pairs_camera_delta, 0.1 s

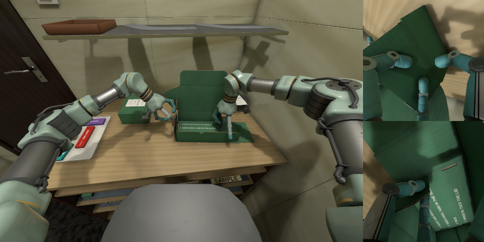R 221 14 669, 0 74 68, -83 37 -41, 72, tips 0 -6 143, 100 58 124, -7 6 139. L -48 -20 622, 63 57 53, -78 45 45, 42, tips 0 29 133, 25 -14 132, -25 -14 133. Base. Head 0 43. Camera 517, 0 -73 -69

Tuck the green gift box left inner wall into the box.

R: position x=+0 y=+1 z=+1 rotation rx=+0.2 ry=+0.0 rz=+0.1 grip=-15 thumb thumb_x=+0 thumb_y=+7 thumb_z=-4 index index_x=+0 index_y=+0 index_z=-1 middle middle_x=+8 middle_y=-7 middle_z=-6 | L: position x=+30 y=+4 z=+3 rotation rx=-0.1 ry=+0.4 rz=-0.4 grip=+1 index index_x=+1 index_y=-1 index_z=-1 middle middle_x=+0 middle_y=+0 middle_z=+0 | base forward=+0 left=+0 turn_left=+0.0
